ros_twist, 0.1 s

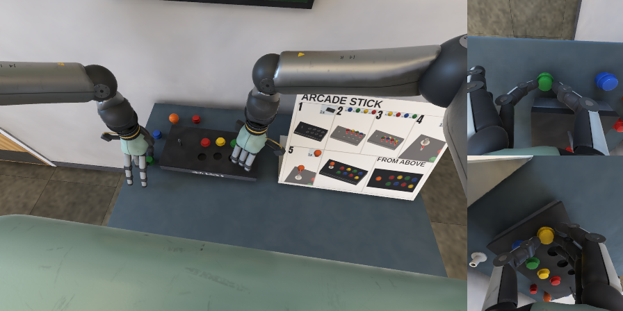R 469 15 866, -6 9 -99, -90 43 9, 19, tips 0 -16 144, 23 25 147, 0 21 149, -23 25 147. L 439 342 829, 0 0 -100, 100 -1 0, 20, tips 0 20 145, 23 -95 135, 0 -18 146, -23 -95 135. Base. Head 8 60. Camera 121 11 1474, 49 7 -87, 14 -99 0

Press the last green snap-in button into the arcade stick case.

right_twist: {linear: {x: 0.001, y: -0.004, z: -0.006}, angular: {x: 0.00, y: 0.00, z: 0.00}}
right_gripper: {position: 0.005}
right_thumb: {thumb_x: 0.000, thumb_y: 0.000, thumb_z: 0.000}
right_index: {index_x: 0.000, index_y: 0.000, index_z: 0.000}
right_middle: {middle_x: 0.000, middle_y: 0.000, middle_z: 0.000}
right_ring: {ring_x: 0.000, ring_y: 0.000, ring_z: 0.000}
left_twist: {linear: {x: 0.000, y: 0.000, z: 0.000}, angular: {x: 0.00, y: 0.00, z: 0.00}}
left_gripper: {position: 0.004}
left_thumb: {thumb_x: 0.000, thumb_y: -0.012, thumb_z: -0.005}
left_index: {index_x: 0.000, index_y: 0.015, index_z: 0.012}
left_middle: {middle_x: 0.000, middle_y: 0.015, middle_z: -0.005}
left_ring: {ring_x: 0.000, ring_y: 0.016, ring_z: 0.012}
cmd_vel: {linear: {x: 0.000, y: 0.000}, angular: {z: 0.00}}
head: {pan: 0.00, tilt: 0.00}
